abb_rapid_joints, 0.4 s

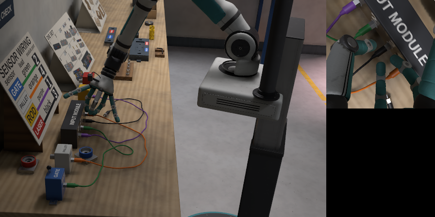R joints -2 43 112 75 32 5, 594 150 83, 22 52 -82, 38 -82 -42, 32, tips 0 -24 147, 111 -37 130, 15 20 146, -13 19 147, -109 -35 133. Torso joints 790. Base. Camera -67 1551 902, 23 -86 -46, -96 -29 7
MoveAbsJ [-2.1,42.8,111.7,75.2,32.3,4.8], vmax, fine, tool0;
g_MoveTo 32.2;
Set_thumb [0.0,-24.4,147.1];
Set_index [111.2,-36.6,130.5];
Set_middle [15.0,19.9,146.4];
Set_ring [-13.1,18.9,146.7];
Set_little [-108.7,-35.4,132.9];
Set_torso [789.6];
Set_base [0.0,0.0,0.0];

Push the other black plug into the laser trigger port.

MoveAbsJ [0.8,36.9,109.0,46.8,42.1,18.1], vmax, fine, tool0;
g_MoveTo 30.9;
Set_thumb [0.0,-23.6,147.1];
Set_index [112.3,-37.1,129.2];
Set_middle [13.9,18.9,147.0];
Set_ring [-13.5,19.2,147.3];
Set_little [-113.3,-36.6,128.4];
Set_base [-0.2,-0.1,0.0];
